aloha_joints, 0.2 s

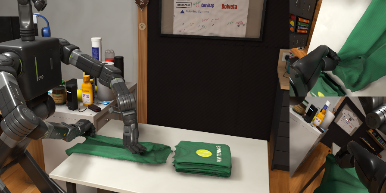R joints 64 39 -118 114 66 9 -17, 242 44 833, 1 56 -83, 1 83 56, 0, tips 16 49 121, 19 58 126, 4 53 124, -12 49 122, -27 51 109. L joints 71 -5 -83 52 61 -72 -50, 552 -47 854, 37 50 -78, 10 82 57, 0, tips 14 -60 116, 21 -45 122, 3 -51 124, -13 -47 121, -28 -49 109. Torso joints 336. Base. Camera 985 -1254 1531, -30 90 -32, 95 32 0
[1.239, -0.082, -1.451, 0.900, 1.062, -1.265, -0.867, 0.00, 0.014, -0.060, 0.116, 0.021, -0.045, 0.122, 0.003, -0.051, 0.124, -0.013, -0.047, 0.121, -0.028, -0.049, 0.109, 1.114, 0.673, -2.053, 1.998, 1.152, 0.152, -0.304, 0.00, 0.016, 0.049, 0.121, 0.019, 0.058, 0.126, 0.004, 0.053, 0.124, -0.012, 0.049, 0.122, -0.027, 0.051, 0.109, 0.336, 0.000, 0.000, 0.000]

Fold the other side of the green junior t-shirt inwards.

[1.246, -0.005, -1.411, 0.995, 1.095, -1.281, -0.861, 0.00, 0.018, -0.068, 0.111, 0.020, -0.037, 0.118, 0.005, -0.045, 0.121, -0.013, -0.048, 0.121, -0.028, -0.050, 0.109, 1.114, 0.673, -2.055, 1.998, 1.152, 0.153, -0.303, 0.00, 0.018, 0.068, 0.110, 0.020, 0.038, 0.118, 0.005, 0.047, 0.122, -0.012, 0.050, 0.122, -0.027, 0.051, 0.109, 0.336, 0.000, 0.000, 0.000]
